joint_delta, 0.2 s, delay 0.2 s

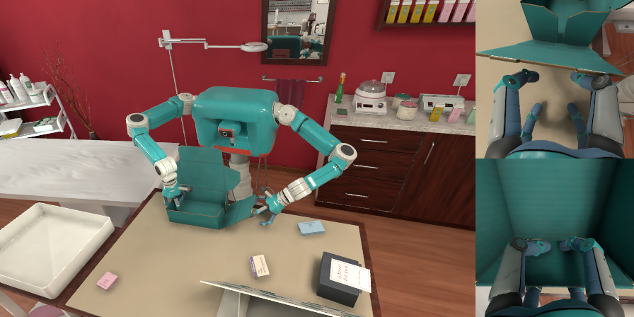R joints 87 38 -88 84 -86 74 -79, 505 -131 39, -1 0 -100, 78 -63 -1, 11, tips 0 -18 118, 19 0 119, 0 6 119, -6 0 120. L joints 32 65 -37 104 -75 53 -96, 461 237 51, 19 -73 -66, -56 -63 54, 66, tips 0 40 123, 39 0 123, 0 -40 123, -39 0 124. Torso joints 397. Base. Camera 1163 422 817, -78 -29 -56, -32 95 -4

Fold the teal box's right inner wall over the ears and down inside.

R495497499496500496497489t500515491i473500482m500470473r532500470 L453414563466604474374499t500500500i500500500r501500500 B500500500
